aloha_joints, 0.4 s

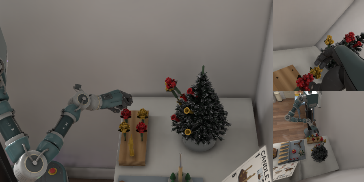R joints 29 52 -53 122 4 -50 58, 538 -105 173, 43 11 -90, 86 25 44, 40, tips 15 19 124, 24 74 125, 6 74 125, -10 40 66, -22 39 59. Torso joints 699. Camera 466 -1380 1530, 7 70 -71, 98 -17 -6
[0.514, 0.913, -0.927, 2.133, 0.069, -0.877, 1.011, 0.42, 0.015, 0.019, 0.124, 0.024, 0.074, 0.125, 0.006, 0.074, 0.125, -0.010, 0.040, 0.066, -0.022, 0.039, 0.059, 0.699]

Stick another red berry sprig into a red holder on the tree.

[0.475, 0.888, -0.948, 2.062, -0.012, -0.802, 1.057, 0.35, 0.015, 0.024, 0.124, 0.023, 0.070, 0.125, 0.006, 0.070, 0.125, -0.010, 0.040, 0.066, -0.021, 0.039, 0.059, 0.700]
